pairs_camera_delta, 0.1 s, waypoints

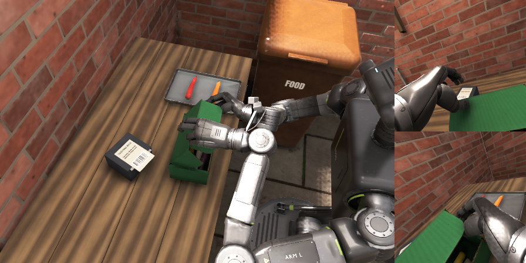R 32 -79 1048, -93 29 24, -13 -85 51, 0, tips 15 40 124, 23 55 125, 6 53 125, -10 43 56, -22 42 51. L -15 -1 890, -54 10 83, 80 36 48, 47, tips 15 -16 125, 24 -78 125, 6 -78 125, -10 -40 66, -22 -39 60. Base. Camera 935, 3 -60 -80

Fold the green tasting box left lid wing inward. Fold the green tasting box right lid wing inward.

R: position x=+0 y=+0 z=+0 rotation rx=+0.0 ry=+0.2 rz=+0.1 thumb thumb_x=+1 thumb_y=+16 thumb_z=-6 index index_x=-1 index_y=-8 index_z=-4 middle middle_x=+0 middle_y=-5 middle_z=-2 ring ring_x=+0 ring_y=-1 ring_z=+0 little little_x=+0 little_y=+0 little_z=+0 | L: position x=-2 y=+2 z=+2 rotation rx=-0.6 ry=-0.3 rz=+0.1 grip=+2 thumb thumb_x=-3 thumb_y=+3 thumb_z=-1 index index_x=+0 index_y=-1 index_z=+0 ring ring_x=+0 ring_y=+0 ring_z=+0 little little_x=+0 little_y=+1 little_z=-1 | base forward=+0 left=+0 turn_left=+0.0
